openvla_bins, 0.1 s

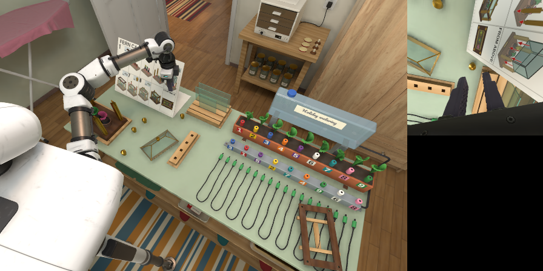R -155 -235 1008, -1 57 82, 8 -82 56, 24. Base. Camera 916, 1 -56 -83

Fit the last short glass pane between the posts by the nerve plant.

146 129 129 127 134 137 56 128 128 128
